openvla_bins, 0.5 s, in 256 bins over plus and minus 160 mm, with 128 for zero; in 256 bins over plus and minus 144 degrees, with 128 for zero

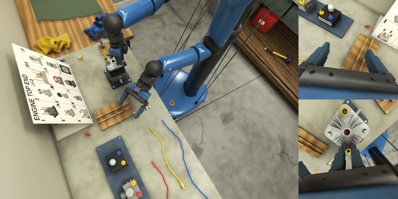R -147 -198 821, -3 40 92, 18 -90 39, 19. L -96 46 768, -51 79 34, -76 -60 23, 94. Base. Camera 853, 3 -40 -92

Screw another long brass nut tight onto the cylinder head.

128 128 128 128 125 122 19 128 128 128 128 128 128 255 128 128 128
